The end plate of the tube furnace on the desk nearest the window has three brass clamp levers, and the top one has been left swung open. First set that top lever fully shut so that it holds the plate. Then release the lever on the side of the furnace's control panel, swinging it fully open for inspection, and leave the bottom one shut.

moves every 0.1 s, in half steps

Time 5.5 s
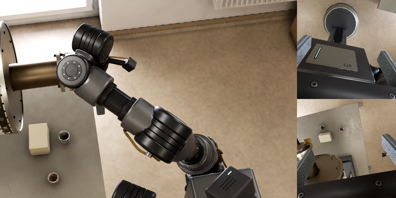C559 R477778419500600500517500402110e516743372 L500776326500600500483500598110e535741271

R500500500500500500491
R521506507497502494500
R555518521496502484483
R593528532491504477500e529488504
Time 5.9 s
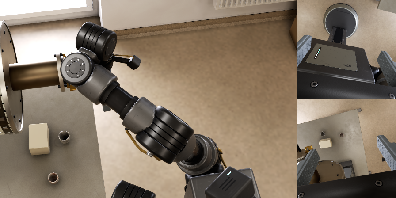C559 R483781422507600498516497401093e518742373 L499776326500600500483500598110e535741271

R624532538488506471488e536486501
R642534537486508470500e534490495
R646536535486510468491e514500486
R641538528485510466500e475514479
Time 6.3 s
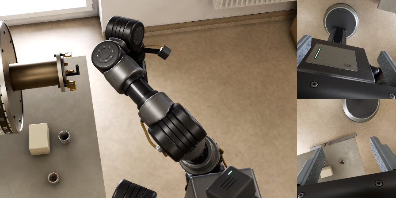C559 R511788430527595487508484402075e524740373 L500776326500600500483500598110e535741271

R636538520483512464492
R622532510481514466500
R605522500478514473491
R587512488477514477500
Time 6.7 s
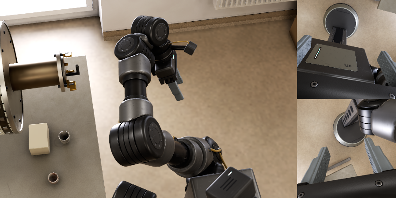C559 R535794431543585470495469405058e502750372 L500776325500600500483500598110e535741271

R574502482475516481500
R557492476477518481491
R535484473478518483500
R518482471478518483491
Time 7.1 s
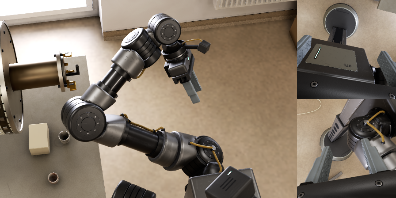C559 R545792426546574452480456413043e468780402 L500776326500600500483500598110e535741271

R505480475478520487500
R497476478477522491500
R491474479477522495492
R487474480482524498500
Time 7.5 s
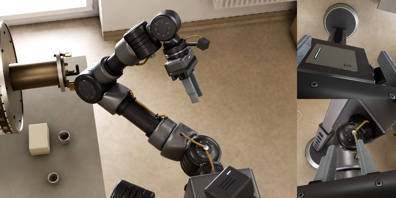C559 R544788422542563435466445424032e472812449 L499776326500600500483500598110e535741271

R483472478486524502491
R473474479486524502500e688534654
R467478480488524504500e707510626
R458484489486526502500e732502604
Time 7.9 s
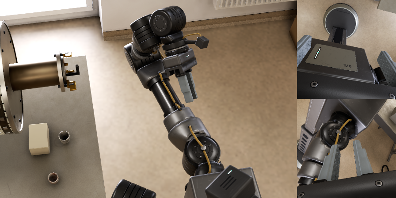C559 R538783418530558424455439435023e507821481 L500776326500600500483500598110e535740271

R451498511480528505500e748502574
R443506528476532505500e755480538
R435514541479538507500e754438500
R427524554483542506500e731398461
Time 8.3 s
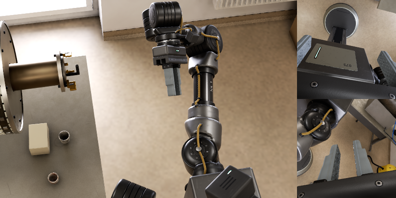C559 R526785424510546412445429457023e556817491 L500776327500600500483500598110e535741271

R420532567483546508500e698366429
R414538580481548511500e646358412
R410546593483552512500e589368413
R405556602484554514500e535384429
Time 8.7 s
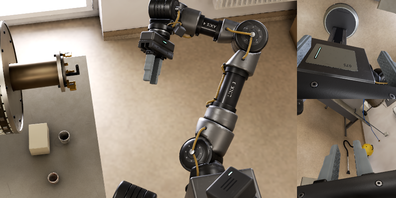C559 R509793440478533408441421486023e585792477 L500776325500600500483500598110e535741271

R405562602486554514500e495408448
R408564599488556514500
R413564590490556513500
R420562583492556513500
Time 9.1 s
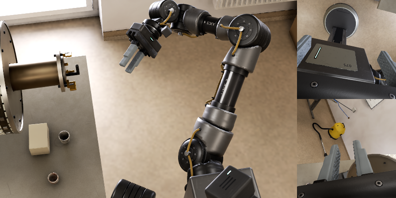C559 R491806458443521420449415515023e583778470 L500776326500600500483500598110e535741271

R422564579491556511500
R426564579491556511500
R426566581491556511500
R426570583491556511500
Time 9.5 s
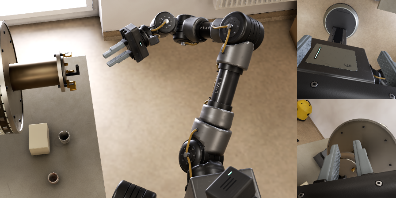C559 R478817472419511442464413534023e577778472 L500776326500600500483500598110e535741271

R430566580491554511500
R437562571491550511500
R447552560493542509500
R459538544495532507500
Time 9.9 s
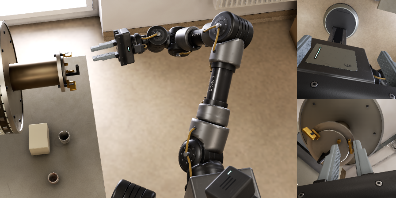C559 R465829487403501474486414549023e572786479 L500776326500600500483500598110e535741271

R472526530497522504500
R486516514498512502500
hold
hold
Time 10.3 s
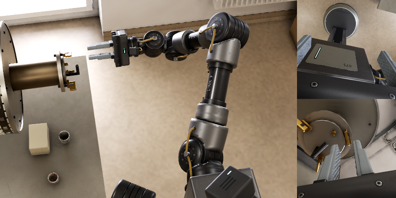C559 R462832490402499481491414550023e570789481 L500776326500600500483500598110e535741271

hold
hold
R471498492500502500500
R444498485
R431500483
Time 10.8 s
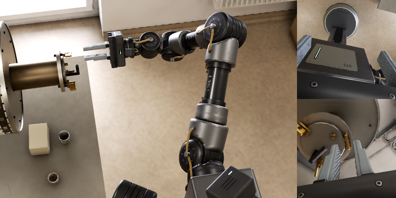C559 R457832488402499482491414551023e566790482 L500776326500600500483500598110e535741271

R436500486
R450500491
R467498492500502500477
hold
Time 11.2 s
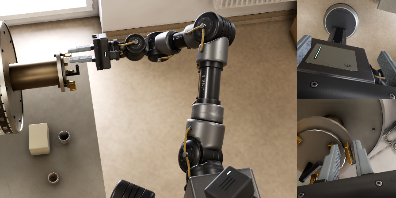C559 R446832486402499482491414551023e560792484 L499776326500600500483500598110e535741271

R498498498
hold
R500500500496500499500
R500496502473500496500
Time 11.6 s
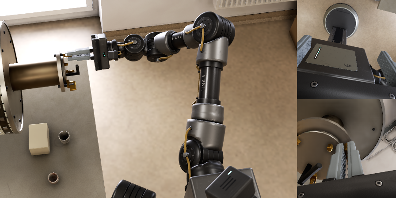C559 R446832486402500483491415551006e560792484 L500776326500600500483500598110e535741271

R501494504446500491500
R499492508420500487500
R499492510401500483500
R498494514391500482500
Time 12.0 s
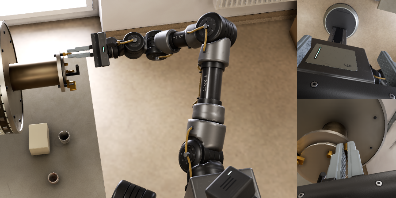C559 R446830488402500483485451586006e562794484 L500776326500600500483500598110e535741271

R498496514386500481500
R498500516391500482500
R498502514401500483500
R500504512422500488500
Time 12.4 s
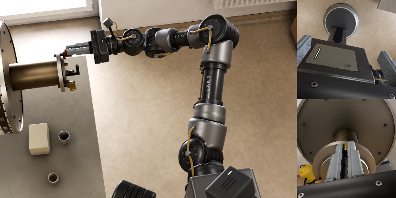C559 R445830491402500482483524596006e565798485 L500776326500600500483500598110e535741271

R499504508440500490500
R499504506459500493500
R499504504475500495517
R500502502488500498500
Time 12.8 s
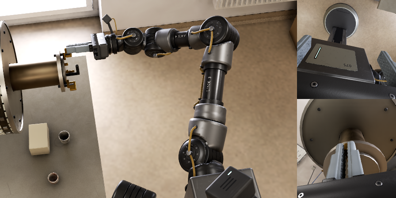C559 R445830492402500482485553584006e566800486 L500776326500600500483500598110e535741271

hold
hold
R504498499
R525498503
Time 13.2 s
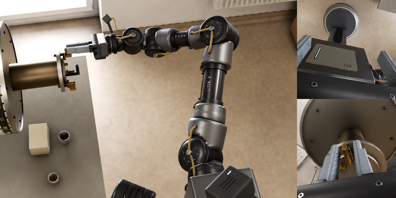C559 R445831492402500482485556582023e566800486 L500776326500600500483500598110e535741271

R549500506496500501500e529484488
R562504498479500497500
R560514482457500494500
R552528451434500489500
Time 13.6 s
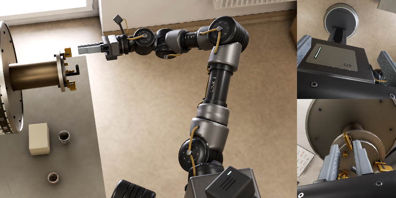C559 R454832492402500483487563576023e573798483 L500776326500600500483500598110e535741271

R540544422418500487500
R525554402413498485500
R515554399416498487500
R503546415430498487500
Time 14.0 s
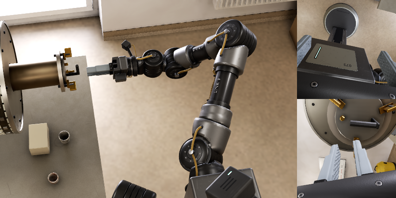C559 R462842474402499483495597524023e578802483 L500776326500600500483500598110e535741271

R495534436446500489500
R495518466471500494500
R498506488
R502500498498498500500
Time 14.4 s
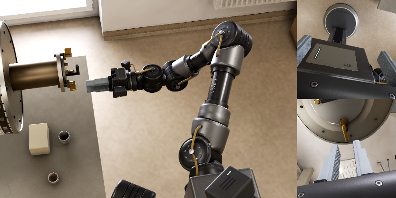C559 R461846466401500483500600499023e576805485 L500776326500600500483500598110e535741271

hold
hold
R479500497
R459500493
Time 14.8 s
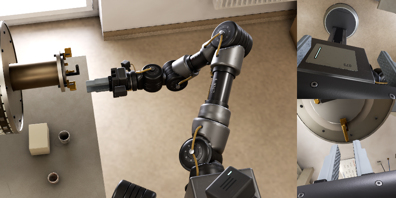C559 R461846466402499482500600498023e575805485 L500776326500600500483500598110e535741271

R448500491
R455500492
R465500495
R477498495498500500477
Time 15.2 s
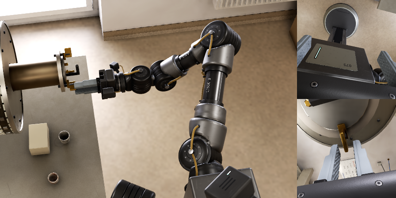C559 R451846464402500482500600498023e568808488 L499776326500600500483500598110e535741271

R490496497
hold
hold
hold
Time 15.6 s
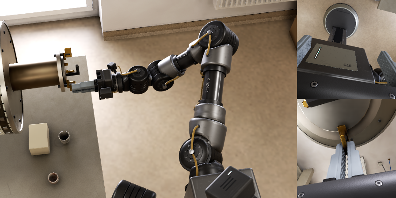C559 R450846464402500482500600498006e567809488 L500776326500600500483500598110e535741271

hold
R500500500504502501500
R500502500525502505500
R500506500554500509500
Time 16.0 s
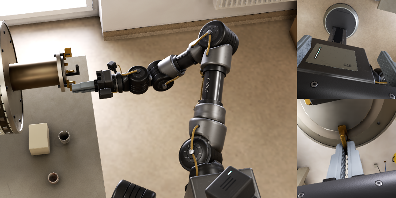C559 R450847464402500482498600509006e567809488 L500776326500600500483500598110e535741271

R500510502583500515500
R499512504601500517500
R499512508610500520500
R497510510614500519500
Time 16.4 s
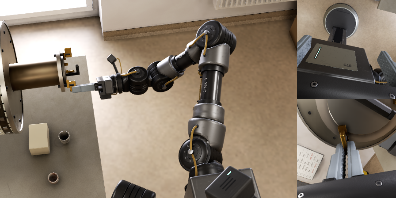C559 R450849465402500482488576564006e565809488 L500776326500600500483500598110e535741271

R498508512608500520500
R498506512599500517500
R498502512579500514500
R497500510560500512500
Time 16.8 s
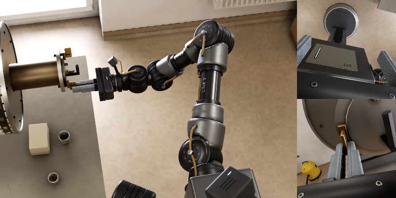C559 R449850467402500482482513598006e563809488 L500776326500600500483500598110e535741271

R499500508542500509500
R499500506527500504517
R499498504512500502500
hold
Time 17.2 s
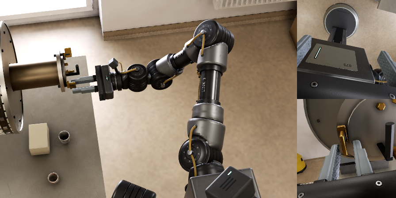C559 R449850468402500482482496598023e563808488 L500776326500600500483500598110e535741271

hold
R506500497
R524500501e524500497
R549500507e539488491
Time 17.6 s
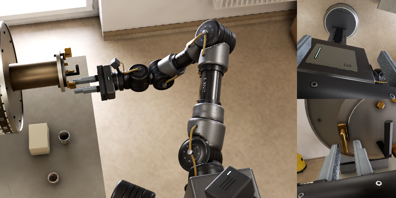C559 R452850469402500482482496598023e564808488 L499776326500600500483500598110e535741271

R577498514
R593500516500500500540
R595500514500500500540
R586500513500500500540
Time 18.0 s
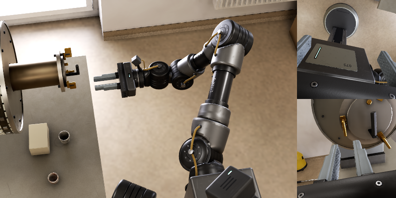C559 R470850472402500483483496598023e576803484 L500776326500600500483500598110e535741271

R564500510500500500540
R541500507500498500540
R519500504498498500540
R506500501498500500540
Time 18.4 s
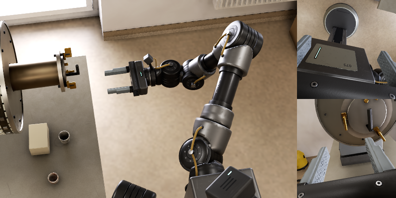C559 R477850473402500482482497598067e582800481 L500776326500600500483500598110e535741271

R500500500500500500540
R500500498500500500536
hold
hold
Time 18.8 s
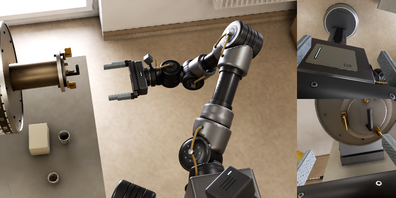C559 R477850473402500482482497598110e582800481 L500776326500600500483500598110e535741271

hold
hold
hold
hold
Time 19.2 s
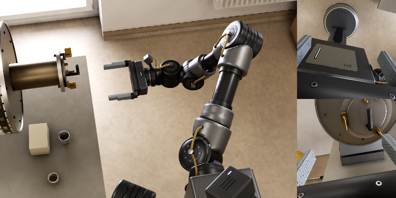C559 R477850473402500482482497598110e582800481 L500776326500600500483500598110e535741271

hold
hold
hold
hold
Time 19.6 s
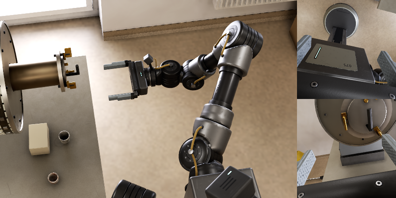C559 R477850473402500482482497598110e582800481 L500776326500600500483500598110e535741271

done
